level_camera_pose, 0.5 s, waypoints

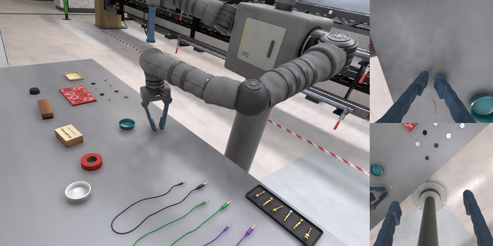R -109 240 1042, 0 100 0, -15 0 99, 124. L -34 508 790, 13 99 5, -93 13 -35, 13. Camera 524, 7 52 85, 99 -14 0
R473560511500600500485500599124 L492627447513599505407513465013

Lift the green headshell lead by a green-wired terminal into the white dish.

L505627461510599509424514436013
